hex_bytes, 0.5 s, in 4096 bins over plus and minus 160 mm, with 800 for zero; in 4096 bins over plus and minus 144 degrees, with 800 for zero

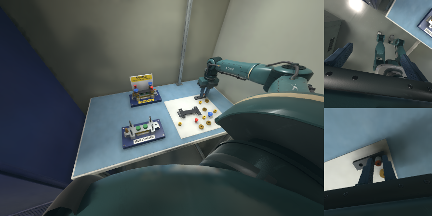R 279 453 570, 0 100 0, 99 0 16, 21. L -332 141 20, 0 100 0, 82 0 57, 110. Base. Head -34 46. Camera 478, 0 71 70, 100 0 0

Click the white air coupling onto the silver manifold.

7FE801806800800800FDA800800800800800800000800800800800800
